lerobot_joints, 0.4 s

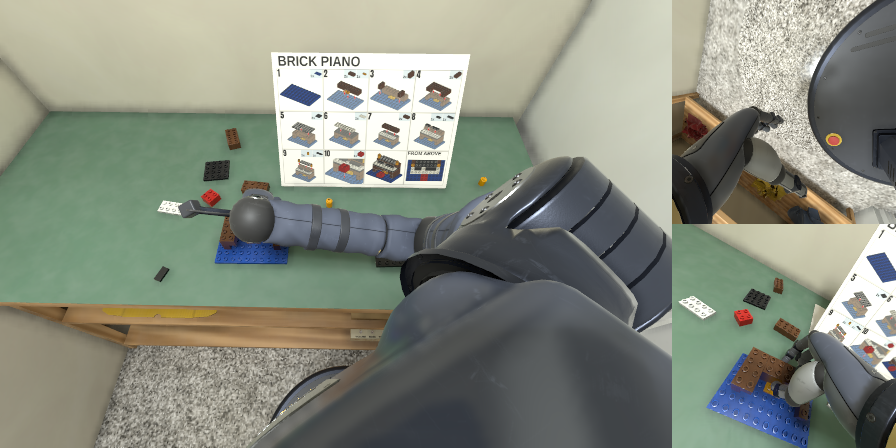R joints 17 25 -41 114 -7 -94 90, 498 -165 844, 18 17 -97, 72 -70 1, 19, tips 15 25 124, 14 74 125, 6 45 63, -10 43 56, -22 42 51. L joints -25 6 1 60 0 -50 29, 32 270 460, -72 -21 -66, -53 -44 72, 96, tips 15 12 123, 21 -106 124, 4 -106 125, -13 -107 122, -28 -104 102. Torso joints 739. Base. Head -43 58. Camera 100 -47 1435, 39 -36 -85, -69 -73 0
{"right_j1.pos": 16.7, "right_j2.pos": 25.4, "right_j3.pos": -41.1, "right_j4.pos": 113.7, "right_j5.pos": -6.7, "right_j6.pos": -93.9, "right_j7.pos": 90.1, "right_grip.pos": 20, "right_thumb_x.pos": 14.9, "right_thumb_y.pos": 25.1, "right_thumb_z.pos": 123.8, "right_index_x.pos": 14.2, "right_index_y.pos": 73.7, "right_index_z.pos": 125.5, "right_middle_x.pos": 6.4, "right_middle_y.pos": 45.1, "right_middle_z.pos": 62.8, "right_ring_x.pos": -9.8, "right_ring_y.pos": 42.7, "right_ring_z.pos": 55.7, "right_little_x.pos": -22.0, "right_little_y.pos": 41.8, "right_little_z.pos": 51.0, "left_j1.pos": -25.0, "left_j2.pos": 5.6, "left_j3.pos": 0.6, "left_j4.pos": 59.7, "left_j5.pos": -0.4, "left_j6.pos": -49.8, "left_j7.pos": 29.4, "left_grip.pos": 100, "left_thumb_x.pos": 15.1, "left_thumb_y.pos": 12.0, "left_thumb_z.pos": 123.1, "left_index_x.pos": 21.1, "left_index_y.pos": -105.7, "left_index_z.pos": 124.2, "left_middle_x.pos": 4.0, "left_middle_y.pos": -106.2, "left_middle_z.pos": 125.3, "left_ring_x.pos": -12.5, "left_ring_y.pos": -106.9, "left_ring_z.pos": 121.5, "left_little_x.pos": -28.1, "left_little_y.pos": -104.4, "left_little_z.pos": 102.2, "t1.pos": 738.5, "forward.pos": 0.0, "left.pos": 0.0, "turn_left.pos": 0.0, "pan.pos": -43.4, "tilt.pos": 58.0}

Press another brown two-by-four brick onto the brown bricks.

{"right_j1.pos": 17.0, "right_j2.pos": 25.5, "right_j3.pos": -40.6, "right_j4.pos": 114.7, "right_j5.pos": -6.2, "right_j6.pos": -95.0, "right_j7.pos": 89.5, "right_grip.pos": 28, "right_thumb_x.pos": 15.0, "right_thumb_y.pos": 16.9, "right_thumb_z.pos": 124.3, "right_index_x.pos": 15.1, "right_index_y.pos": 76.8, "right_index_z.pos": 125.5, "right_middle_x.pos": 6.5, "right_middle_y.pos": 43.2, "right_middle_z.pos": 72.5, "right_ring_x.pos": -9.8, "right_ring_y.pos": 40.2, "right_ring_z.pos": 62.4, "right_little_x.pos": -21.7, "right_little_y.pos": 39.8, "right_little_z.pos": 57.1, "left_j1.pos": -24.9, "left_j2.pos": 5.6, "left_j3.pos": 0.6, "left_j4.pos": 59.6, "left_j5.pos": -0.4, "left_j6.pos": -49.7, "left_j7.pos": 29.4, "left_grip.pos": 100, "left_thumb_x.pos": 15.1, "left_thumb_y.pos": 12.0, "left_thumb_z.pos": 123.1, "left_index_x.pos": 21.1, "left_index_y.pos": -105.7, "left_index_z.pos": 124.2, "left_middle_x.pos": 4.0, "left_middle_y.pos": -106.2, "left_middle_z.pos": 125.3, "left_ring_x.pos": -12.5, "left_ring_y.pos": -106.9, "left_ring_z.pos": 121.5, "left_little_x.pos": -28.1, "left_little_y.pos": -104.4, "left_little_z.pos": 102.2, "t1.pos": 738.7, "forward.pos": 0.0, "left.pos": 0.0, "turn_left.pos": 0.0, "pan.pos": -43.4, "tilt.pos": 58.0}
